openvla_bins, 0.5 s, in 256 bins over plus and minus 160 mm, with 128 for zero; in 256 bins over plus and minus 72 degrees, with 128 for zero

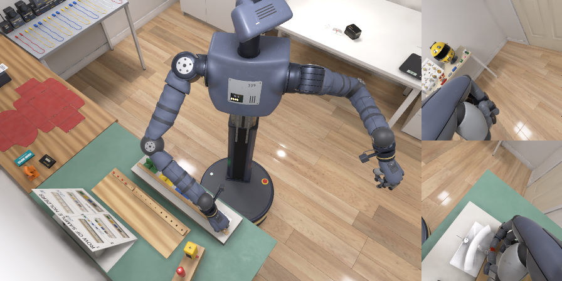R 36 375 1395, -14 37 92, 76 63 -14, 0, tips 17 36 106, 19 56 108, 6 44 68, -10 41 61, -21 40 55. L 660 176 1175, 3 55 83, -53 -70 48, 0, tips 21 -44 80, 18 -47 124, 6 -44 74, -10 -40 66, -22 -38 60. Base. Camera 1444, -3 -55 -84

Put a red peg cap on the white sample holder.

127 129 130 129 128 129 0 128 128 128 128 128 128 128 128 128 128 128 128 128 128 128 128 128 128 128 128 128 0 128 128 128 128 128 128 128 128 128 128 128 128 128 128 128 128 128 128
